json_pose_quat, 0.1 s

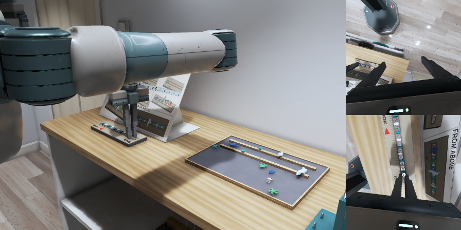R 567 -121 31, 0 0 -100, 76 -65 0, 10. L 503 286 302, 0 0 -100, 0 100 0, 128. Base. Camera -302 -592 456, 88 32 -34, 34 -94 -1
{"right": {"position": [0.567, -0.121, 0.031], "rotation": [0.000, -0.909, -0.417, 0.002], "gripper": 0.010}, "left": {"position": [0.503, 0.286, 0.302], "rotation": [0.001, 0.000, -1.000, 0.000], "gripper": 0.128}, "base": [0.000, 0.000, 0.000]}

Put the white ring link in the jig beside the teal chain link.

{"right": {"position": [0.567, -0.121, 0.039]}, "left": {"position": [0.502, 0.286, 0.303]}}
